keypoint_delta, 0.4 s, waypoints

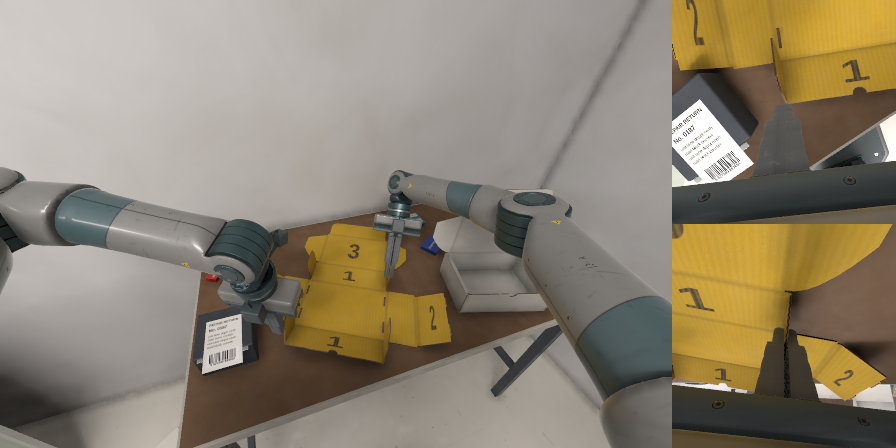R 153 574 508, -15 81 -57, 98 5 -19, 2. L -121 503 300, 3 99 16, 98 0 -19, 0. Base. Camera 614, 0 61 79, 100 0 0

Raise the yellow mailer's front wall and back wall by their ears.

R500500501504500498495500500 L499541498502500502502500502 B500500500
